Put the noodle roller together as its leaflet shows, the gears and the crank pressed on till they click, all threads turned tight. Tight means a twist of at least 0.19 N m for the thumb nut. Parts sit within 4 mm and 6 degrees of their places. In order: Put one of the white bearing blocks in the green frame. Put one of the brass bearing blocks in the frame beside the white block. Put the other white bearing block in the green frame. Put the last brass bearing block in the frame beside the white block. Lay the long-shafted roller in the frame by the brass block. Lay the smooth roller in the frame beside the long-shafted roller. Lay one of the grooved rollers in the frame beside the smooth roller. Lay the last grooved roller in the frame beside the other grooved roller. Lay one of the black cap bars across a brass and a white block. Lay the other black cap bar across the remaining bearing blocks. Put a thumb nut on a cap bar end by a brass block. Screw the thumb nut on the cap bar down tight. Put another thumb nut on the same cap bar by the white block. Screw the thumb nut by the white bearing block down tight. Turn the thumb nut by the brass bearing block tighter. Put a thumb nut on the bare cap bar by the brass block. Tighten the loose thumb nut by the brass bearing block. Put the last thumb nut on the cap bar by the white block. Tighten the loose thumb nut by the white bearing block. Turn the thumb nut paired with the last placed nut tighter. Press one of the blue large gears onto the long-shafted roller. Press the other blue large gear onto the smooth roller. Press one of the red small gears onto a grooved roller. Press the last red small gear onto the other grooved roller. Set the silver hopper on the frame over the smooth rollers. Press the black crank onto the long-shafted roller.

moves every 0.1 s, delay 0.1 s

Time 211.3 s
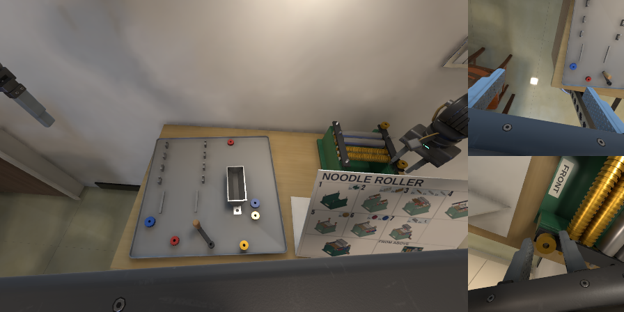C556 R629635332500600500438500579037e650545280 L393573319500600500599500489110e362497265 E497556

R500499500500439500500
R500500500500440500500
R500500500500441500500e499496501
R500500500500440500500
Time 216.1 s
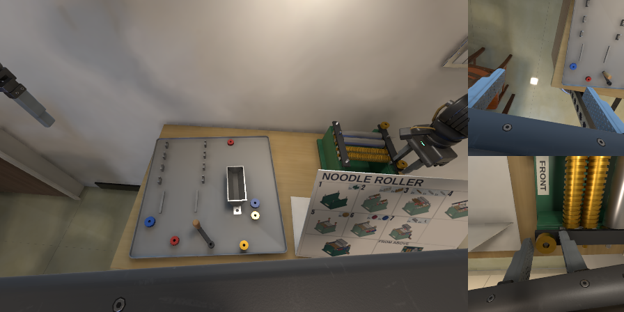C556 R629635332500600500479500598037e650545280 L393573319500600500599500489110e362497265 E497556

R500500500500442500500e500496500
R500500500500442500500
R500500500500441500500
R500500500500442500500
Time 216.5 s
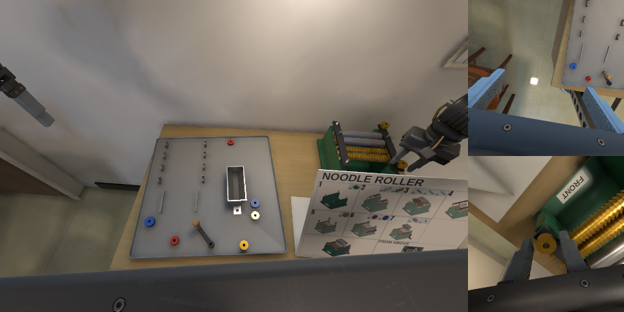C556 R629635332500600500414500552037e650544280 L393573319500600500599500489110e362497265 E497556

R500500500500442500500e500496500
R500500500500443500500
R500500500500443500500
R500500500500442500500
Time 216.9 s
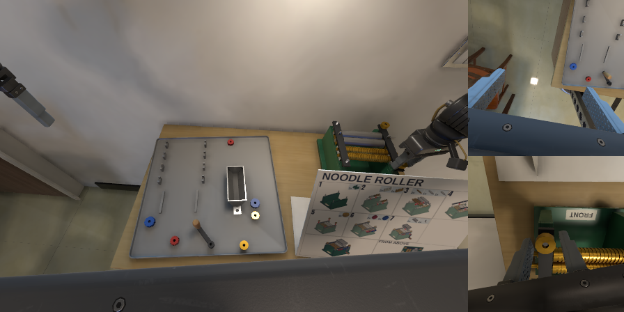C556 R629635332500600500403500474037e650543280 L393573319500600500599500489110e362497265 E497556

R500499500500443500500
R500500499500450500500e499496501
R500500499500458500475
R500500500500474501500
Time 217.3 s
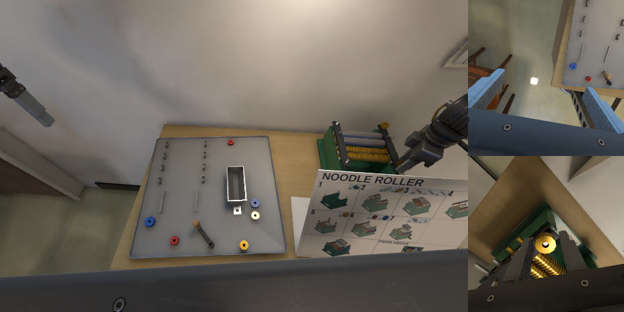C556 R629635332500600500448500414037e650543280 L393573319500600500599500489110e362497265 E497556

R500500500
hold
R500500499500500500500
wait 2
R500500499500514500500
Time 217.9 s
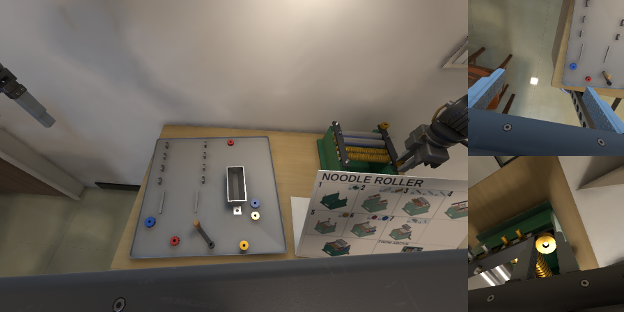C556 R629635332500600500470500405025e650543280 L393573319500600500599500489110e362498265 E497556

R500500499500527500500
R500500499500535500500
R500500499500537500500
R500500499500538500500
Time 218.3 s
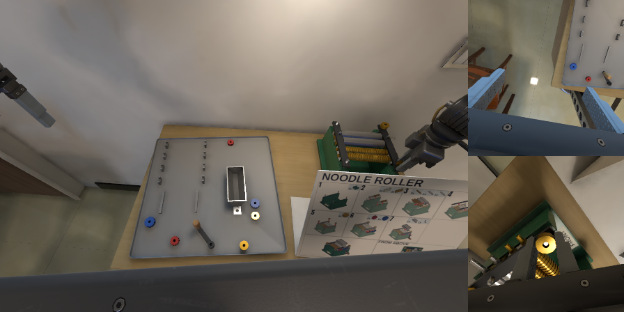C556 R629635332500600500443500418025e650543280 L393573319500600500599500489110e362498265 E497556

R500500499500538500500e499499501
R500500499500538500500
R499500500500538500500
R499500500500538500500
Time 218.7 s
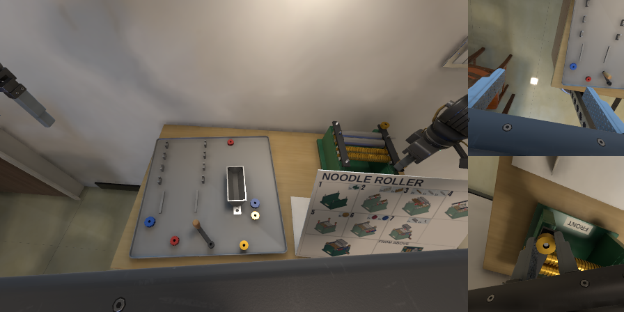C556 R629635332500600500410500457024e650543280 L393573319500600500599500489110e362497265 E497556

R499500500500537500500
R500499500500537500500
R500499500500538500500
R500499500500538500500
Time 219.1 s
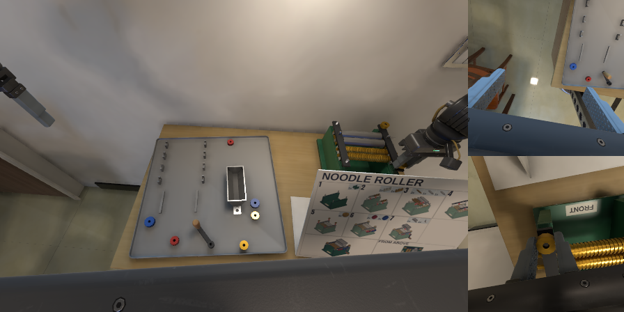C556 R629635332500600500400500508024e650544280 L393573319500600500599500489110e362497265 E497556

R500499500500537500500e499498501
R500499500500528500500
R500500500500499500500
hold
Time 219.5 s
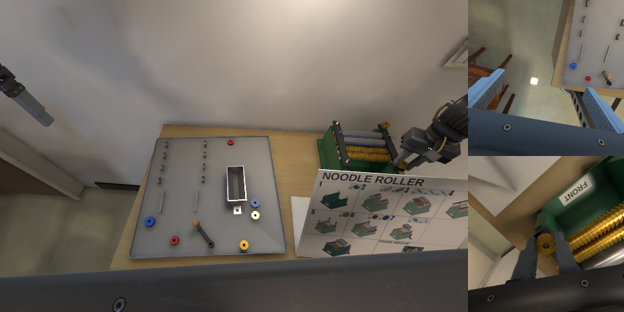C556 R629634332500600500415500552024e650544280 L393572319500600500599500489110e362497265 E497556

hold
hold
hold
R500500500500502500500
